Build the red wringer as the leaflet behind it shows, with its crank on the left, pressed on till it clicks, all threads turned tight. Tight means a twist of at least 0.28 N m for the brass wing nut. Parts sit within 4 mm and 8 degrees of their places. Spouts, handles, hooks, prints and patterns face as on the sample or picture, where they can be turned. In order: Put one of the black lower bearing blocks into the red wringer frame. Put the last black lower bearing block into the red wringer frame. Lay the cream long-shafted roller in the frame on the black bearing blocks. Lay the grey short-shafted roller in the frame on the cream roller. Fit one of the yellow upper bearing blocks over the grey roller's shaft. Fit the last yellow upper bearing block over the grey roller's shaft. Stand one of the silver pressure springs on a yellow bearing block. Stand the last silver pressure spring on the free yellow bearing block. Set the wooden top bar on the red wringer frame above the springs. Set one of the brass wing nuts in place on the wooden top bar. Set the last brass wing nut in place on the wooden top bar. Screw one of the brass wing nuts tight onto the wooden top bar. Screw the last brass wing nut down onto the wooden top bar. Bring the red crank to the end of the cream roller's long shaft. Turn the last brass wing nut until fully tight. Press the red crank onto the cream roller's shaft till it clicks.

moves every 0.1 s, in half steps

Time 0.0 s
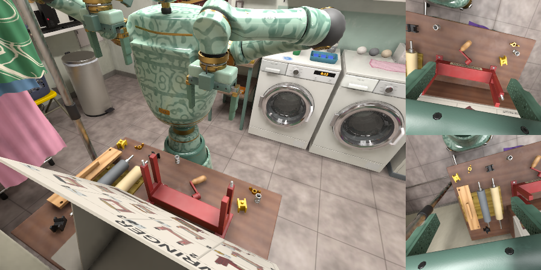C540 R435562405500600500589500455110e375520445 L507585371500600500589500455110e576537393

hold
hold
R504502500499498497500
R510506498500496494500
R516510498500494489500e494508498
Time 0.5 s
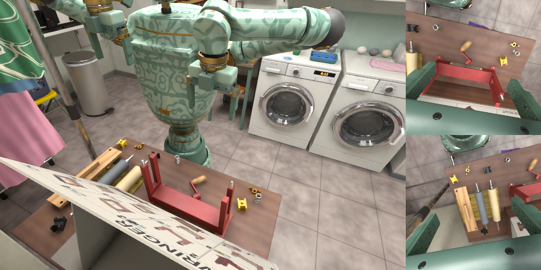C540 R436562405502600500590498456110e375521444 L507585371500600500589500455110e576537393

R523512497501492483500e492508499 L499498502
R531514498500490478500e488514497
R539516499500490474500e489522491
R546516498500490468500e483526493
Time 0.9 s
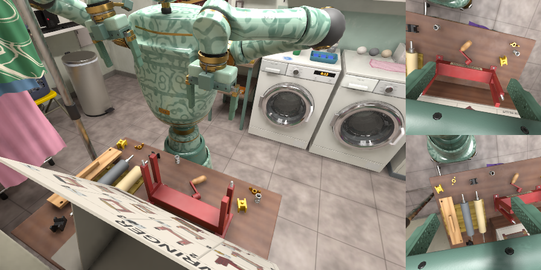C540 R444566404521598501591481464110e373524443 L507585371500600500589500455110e576536393

R555512497501490461500e482530492
R561508499501492455500e484530491
R567500500504496450500e480536492
R570490499503500445500e480540492
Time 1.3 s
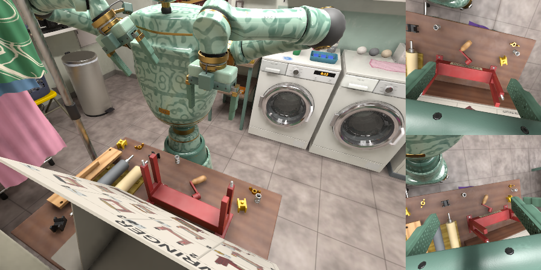C540 R458567403553585504581451468110e369531441 L507585371500600500589500455110e576536393

R571480497505504441500e479542493
R567470491507510438500e480548492
R557460478510516435500e479550493
R542456466514522434500e479556493 L496502494
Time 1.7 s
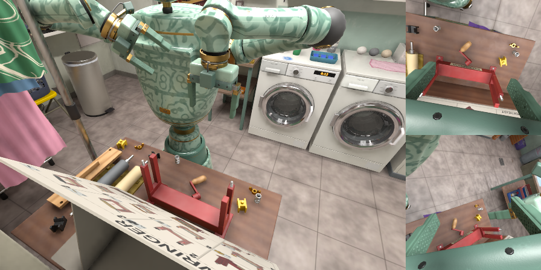C540 R470562403579561502557427462110e366539440 L507584373499600499589500455110e576536393

R495500491501500498500
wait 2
R494502489
hold
R494502493
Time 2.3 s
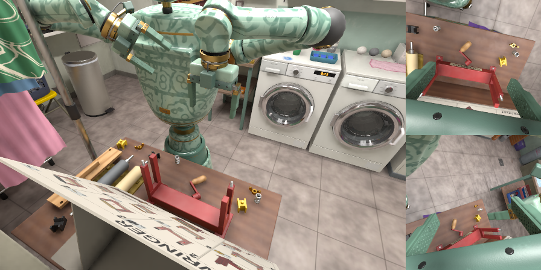C540 R471561403579561502557427463110e366539440 L508584373500600499589500455110e576537393

R496502500
R496502505
R496502509
R496500505
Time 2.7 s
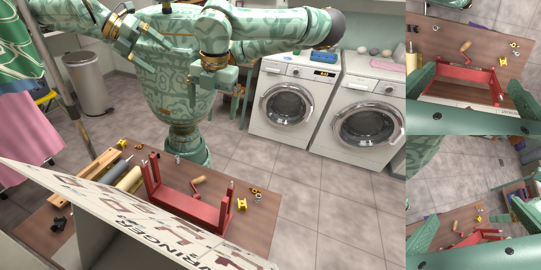C540 R471562405579561503557427462110e365539441 L507585372500600500589500455110e576537393

hold
hold
hold
hold
B498504500
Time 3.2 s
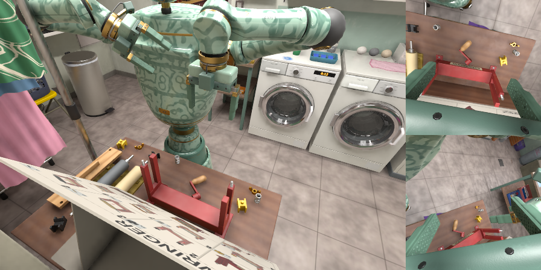C540 R470562405580560503557427462110e365539441 L507585371500600500589500455110e576537393

B494511500
B490520500
B486527500
B483532500
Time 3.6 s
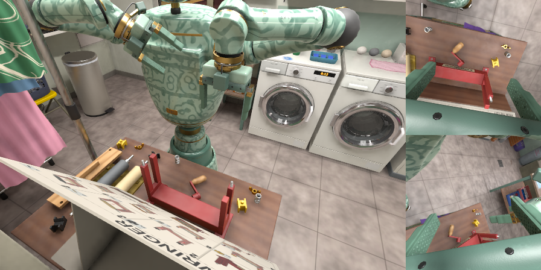C540 R479562405580560503557427462110e374539441 L515585371500600500589500455110e585537393

B482534500
B483533500
B484531500
B486527500
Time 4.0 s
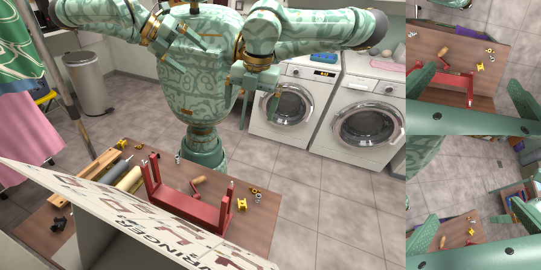C540 R498562405580561503557427462110e390539441 L534585372500600500589500455110e601537393

L497498501 B489521500
B493513500
B497506502
B501508511
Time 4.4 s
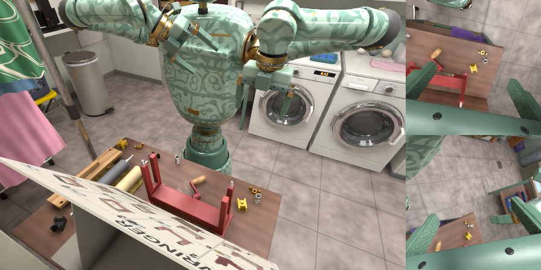C540 R504562406579561503557427462110e398539441 L540585372500600500589500455110e609537393

B504517526
B506529542
B507539555
B508544563
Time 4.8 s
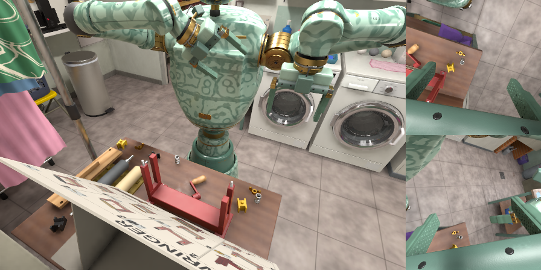C540 R521562398579560512561427469110e412539421 L562585369500600500594500466110e628536399

B508546566
B507544564
B506539556
B506531546
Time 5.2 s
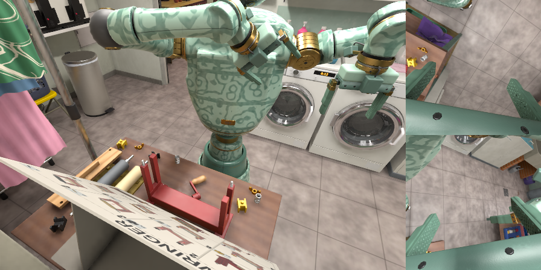C540 R557562391574561528566427483110e442539394 L603585371500600500599500486110e658537413

B504521531
B502509514
hold
hold
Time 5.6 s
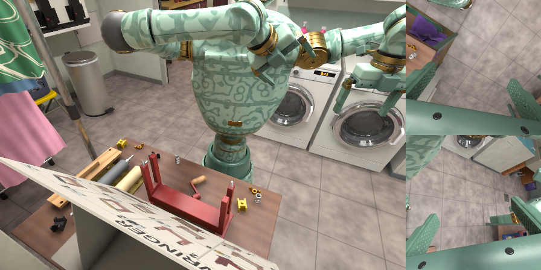C540 R563562391573561531567427485110e452539386 L610585373500600500600500490110e666537418

hold
hold
hold
hold
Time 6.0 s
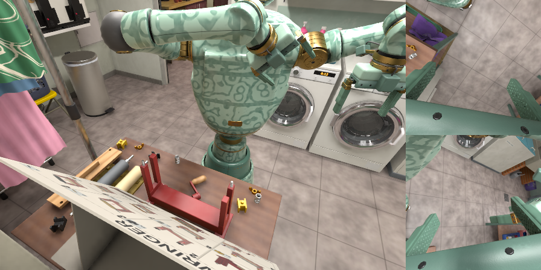C540 R563562391573561531567427485110e452539386 L609585373500600500600500490110e666536418

hold
hold
hold
hold
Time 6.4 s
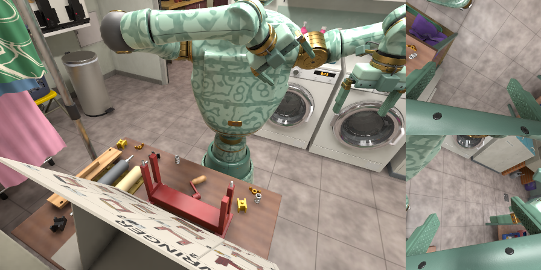C540 R563562391573561531567427485110e452539386 L609585373500600500600500490110e666536418

R501494503503502497500
R507486503508504490500
R513478501511506483500e491508501
R515468500518510477500e487512501
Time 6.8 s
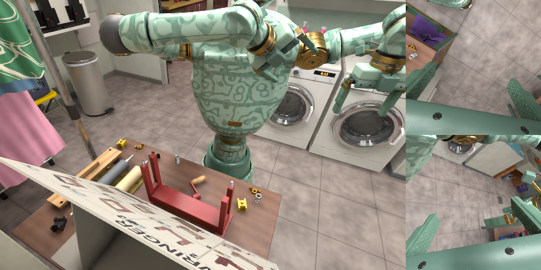C540 R565558391580551532559423478110e451540386 L609585373500600500599500490110e666537418

R517456496525516471500e485518500
R516446487530522465500e478524502
R514440476535526463500e474530500
R509436458542532461500e474538500
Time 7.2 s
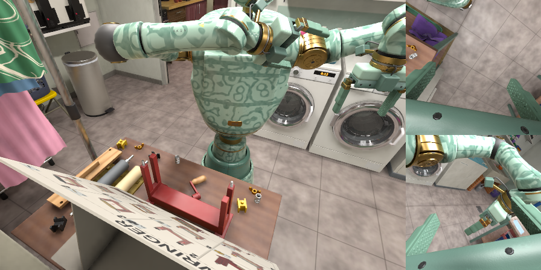C540 R568546387594521526531419450110e446545386 L609585373500600500600500490110e666536418

R499438441547538459500e473540502
R486446425551544461500e472536506
R471460408554548464500e471540507
R458480394557552467500e470542509
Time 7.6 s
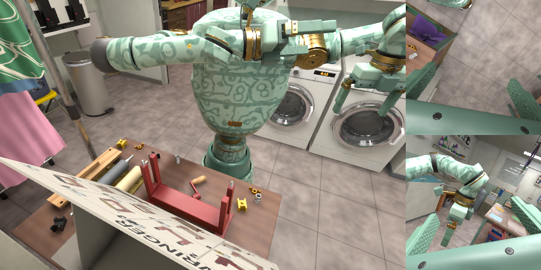C540 R565536372600492499494439421110e440553388 L609585373500600500600500490110e666537418

R447504387559556473500e469540511
R435530386560558480500e471544512
R425554393558558485500
R419574408555556493500e474534515
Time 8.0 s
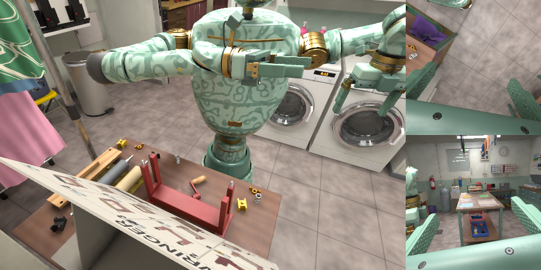C540 R549544345584488447446486417110e434562390 L609585373500600500599500490110e666537418

R419586425553550498500e476530516
R420594443550546504500e479528515
R423596461544542508500e483524515
R429590477539536510500e483520515
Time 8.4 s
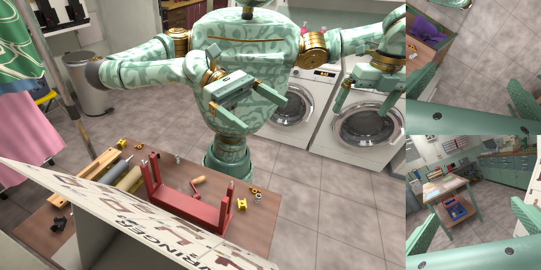C540 R532565334562514423421511439110e429568394 L609585373500600500600500490110e666536418

R439580490533530509500e486516512
R450566496527524509500e490514509
R463548500520516508500e493510506
R476530501515510506500e494504504
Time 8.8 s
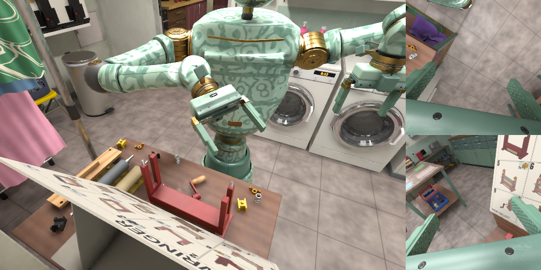C540 R521578333548532418412516455110e426571396 L609585373500600500599500490110e666537418

R487514501507506503500
hold
R501500503
hold
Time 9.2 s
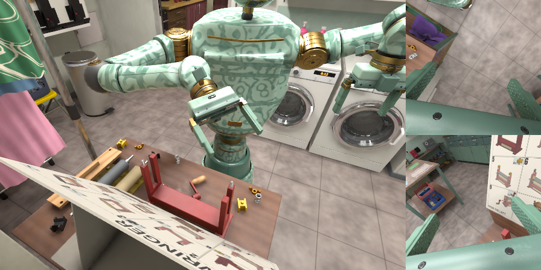C540 R520579333546534418411516457110e426572397 L609585373500600500600500490110e666537418

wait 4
R499498502
hold
hold
hold
Re504516500
Re512548498
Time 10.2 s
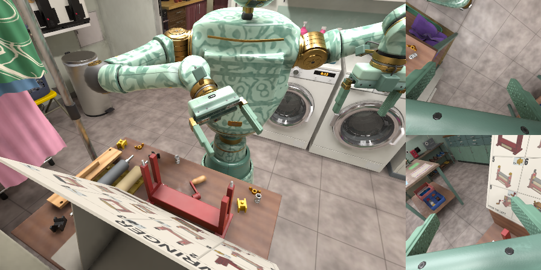C540 R521579333546534418411516457110e426573397 L609585373500600500600500490110e666536418

R500498500e520574500
Re528584501
Re534584501
Re542586502
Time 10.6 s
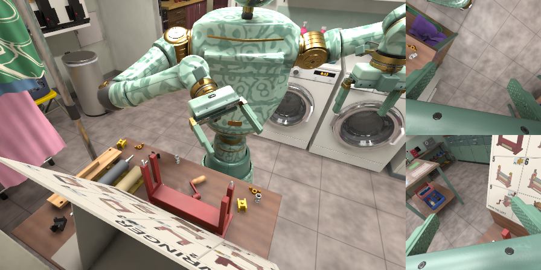C540 R521579333546535418411516456110e432590397 L609585373500600500599500490110e666536418

Re552586506
Re562584508
Re572582510
R500500500497502501500e581578514
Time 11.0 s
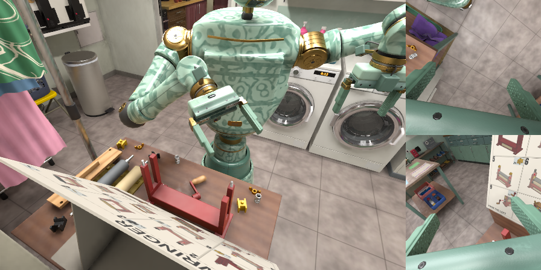C540 R521579333547535419412516456110e445608398 L609585373500600500599500490110e666537418

Re591570516
R500498500e584554516
Re550528510
hold
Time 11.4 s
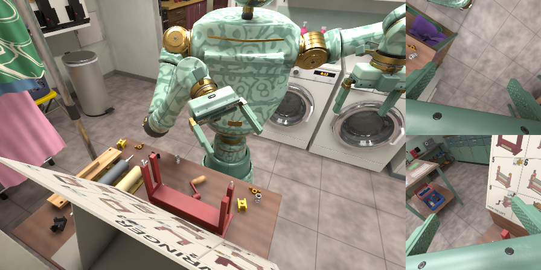C540 R521579333546534418411515456110e460620401 L609585373500600500600500490110e666536418

hold
R488492508
R472486514503500499500
R444486524514506493500
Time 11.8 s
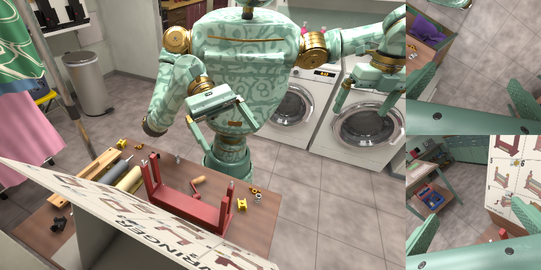C540 R518577334546534418411516457110e458619401 L609585373500600500599500490110e666536418

R418488531525512487500e450480501
R397496533533516483500e429474509
R384506534538520481500e406466522
R379514530541524480500e396460537
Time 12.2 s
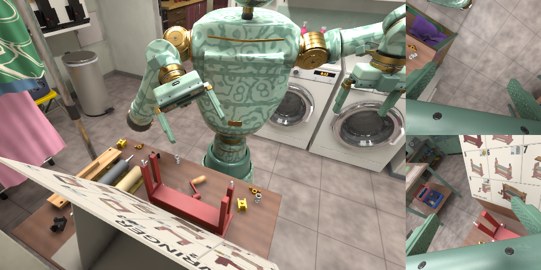C540 R496577341542547422410535473110e442614404 L609585373500600500599500490110e666537418

R377520525540526482500e399460549
R377526520539526484500e411464558
R378534516539528484500e422468563
R380540513539530484500e435474562
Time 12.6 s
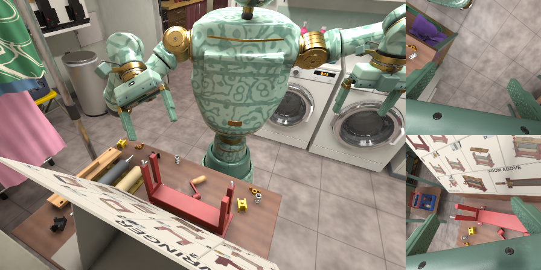C540 R469583346535564431414551504110e423606417 L609585373500600500600500490110e666537418

R382546507537532485460e448476556
R385552500535534489460e460480548
R387558496534536490460e471482538
R391562491534536490476e481486525
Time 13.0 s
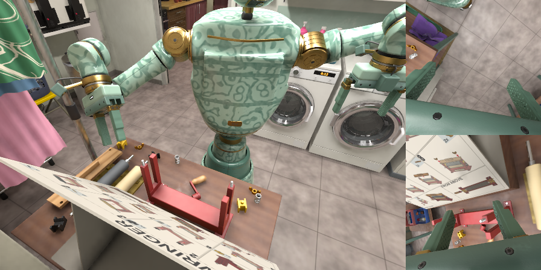C540 R444594346527577443426554539058e414602428 L609585373500600500600500490110e666537418

R395568487532538492500e488488512
R400572480531540493500e496494498
R403578477530540495500e504498484
R410582471529540497500e514500471
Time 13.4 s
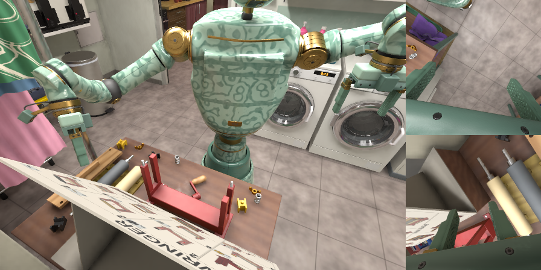C540 R421610343518588457446546570046e413601428 L609585373500600500599500490110e666537418

R416586467527542498500e523504460
R424590464525544502500
R432594461524542504500
R445586460520536504500
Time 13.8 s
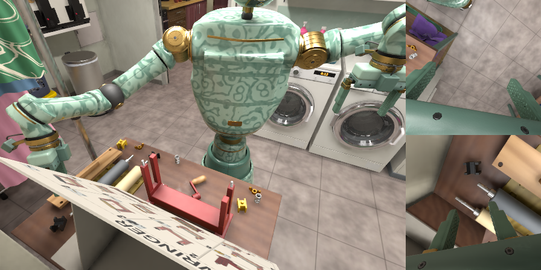C540 R406627336510595470469532590046e419600417 L609585373500600500599500490110e666536418

R461572464514526504500
R477552473507514505500
R490532483
R498514490
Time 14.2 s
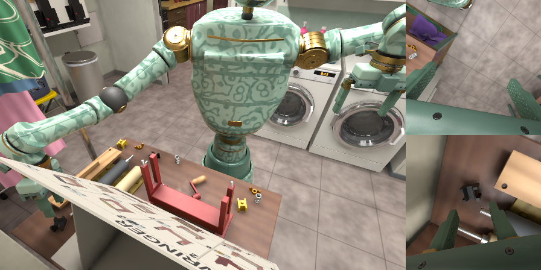C540 R398642330505597478484523596046e424598408 L609585373500600500599500490110e666536418

hold
hold
hold
R500498500500500500500
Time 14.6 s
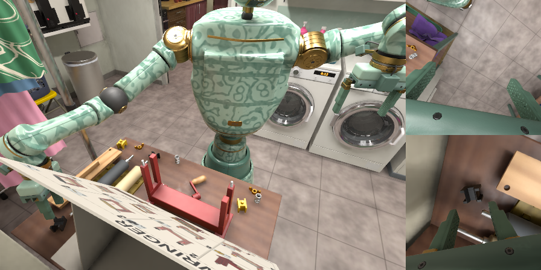C540 R398643329504597478484523596046e424598408 L609585373500600500600500490110e666536418

hold
hold
R501512498
R502528496
R501548492500502500500
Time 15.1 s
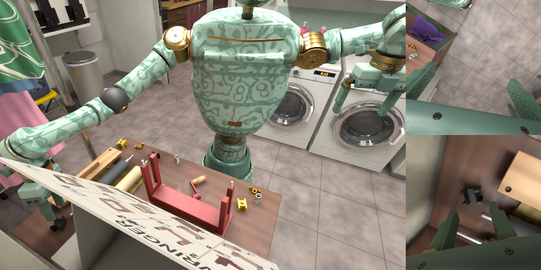C540 R398645329504597478484523596046e425598407 L609585373500600500599500490110e666536418

R501560487
R503548488
R502532494
R501514498
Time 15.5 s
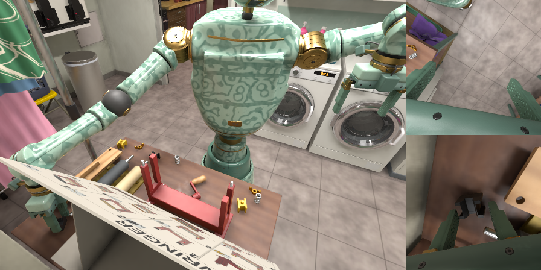C540 R398656326504597478485523596046e429598404 L609585373500600500599500490110e666536418

hold
hold
R500498500500500500460
R500498500500500500460
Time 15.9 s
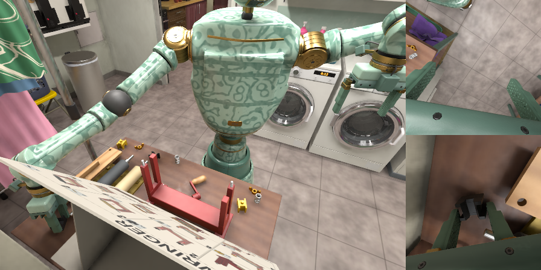C540 R398657326504597478485523596039e429598403 L609585373500600500600500490110e666536418

R500500500500500500460
R499500502
R499496502500498500500
R501484503502490501500
R504464506503480503500
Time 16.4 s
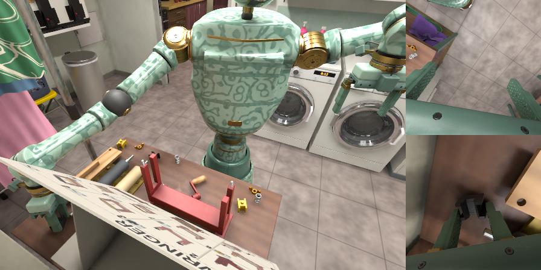C540 R398655326504597478481522596038e429598403 L609585373500600500600500490110e666536418

R513438521505462504500
R526418537507444505500
R541416558507432503500
R557426576508428501500
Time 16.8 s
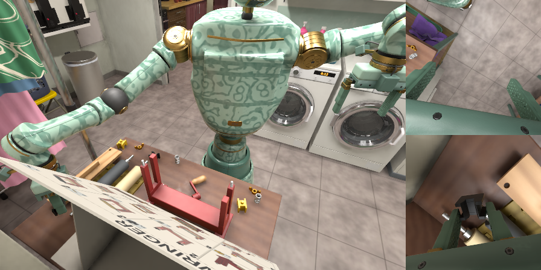C540 R404640334507598484446518582038e424600410 L609585373500600500599500490110e666536418

R570442588508426501500
R579456591509424499500
R584470589508424497500e452480562
R590480590507424494500e453470561
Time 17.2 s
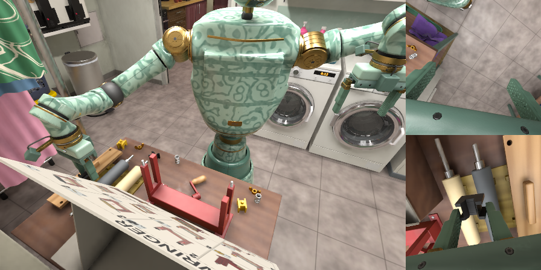C540 R418630350511599492413513547038e414600425 L609585373500600500599500490110e666537418

R597488588506424492500
R602494584506424490500
R607504575505424489500e490492520
R609512565503430488500
